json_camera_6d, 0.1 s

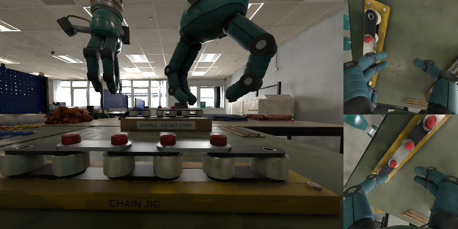R 50 -21 170, -1 100 6, -69 -5 72, 52, tips 0 -34 134, 12 35 137, -12 35 138. L -132 -53 259, 0 100 5, -24 -5 97, 52, tips 0 34 134, 12 -35 139, -12 -35 138. Base. Camera 103, 0 -100 -5
{"right": {"position": [0.050, -0.021, 0.170], "rotation": [-0.725, 0.033, -0.688, -0.689, -0.047, 0.724], "gripper": 0.052, "thumb": [0.000, -0.034, 0.134], "index": [0.012, 0.035, 0.137], "middle": [-0.012, 0.035, 0.138]}, "left": {"position": [-0.132, -0.053, 0.259], "rotation": [-0.970, 0.013, -0.242, -0.242, -0.054, 0.969], "gripper": 0.052, "thumb": [0.000, 0.034, 0.134], "index": [0.012, -0.035, 0.139], "middle": [-0.012, -0.035, 0.138]}, "base": [0.000, 0.000, 0.000]}

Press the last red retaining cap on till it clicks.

{"right": {"position": [0.071, -0.055, 0.189], "rotation": [-0.725, 0.034, -0.688, -0.689, -0.045, 0.724], "gripper": 0.069, "thumb": [0.000, -0.043, 0.144], "index": [0.012, 0.043, 0.146], "middle": [-0.012, 0.043, 0.145]}, "left": {"position": [-0.132, -0.079, 0.258], "rotation": [-0.970, 0.011, -0.242, -0.242, -0.052, 0.969], "gripper": 0.068, "thumb": [0.000, 0.043, 0.144], "index": [0.012, -0.043, 0.145], "middle": [-0.012, -0.043, 0.146]}, "base": [0.000, 0.000, 0.000]}
